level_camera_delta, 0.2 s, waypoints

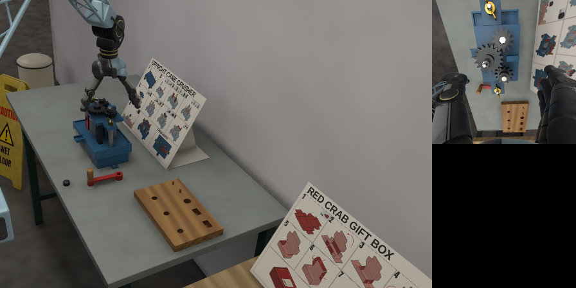R -303 753 1462, 0 100 0, 89 0 46, 152, tips 0 -91 176, 30 91 178, 0 90 178, -30 91 178. Base. Camera 973, 5 52 85, 100 -10 0

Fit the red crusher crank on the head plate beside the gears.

R501465498500499500482t500513500i500486501m500486501r500486501 B500500500
